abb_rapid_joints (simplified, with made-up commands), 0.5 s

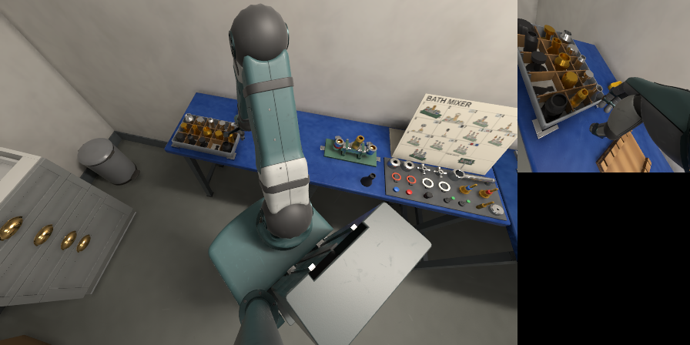R joints 22 37 128 -22 1, 508 -168 116, 1 1 -100, 92 -40 1, 35, tips 15 22 124, 21 72 125, 4 72 125. Torso joints 703. Base. Head -38 62. Camera -9 133 856, 37 -29 -88, -62 -79 0
MoveAbsJ [22.5,36.9,127.7,-22.0,1.4], v10, fine, tool0;
g_MoveTo 34.8;
Set_thumb [14.7,21.8,124.1];
Set_index [21.2,71.6,125.1];
Set_middle [3.9,71.6,125.0];
Set_torso [703.2];
Set_base [0.0,0.0,0.0];
Set_head [-38.0,62.1];

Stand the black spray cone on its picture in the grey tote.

MoveAbsJ [37.4,33.4,138.7,-29.2,0.7], v300, fine, tool0;
g_MoveTo 35.1;
Set_thumb [14.8,21.5,124.1];
Set_middle [4.0,71.2,125.0];
Set_head [-38.1,62.1];
